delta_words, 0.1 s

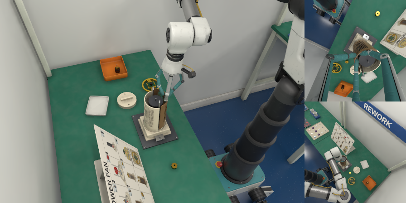R 84 761 652, -5 100 -2, -94 -5 -34, 15, tips 0 -2 198, 15 13 200, -15 13 200. Base. Camera 979, 2 78 63, 100 -3 0

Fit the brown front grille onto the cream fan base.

R down 5 near 1 tipaway 0 close 1t500508497i500496500m500496500 B500500500
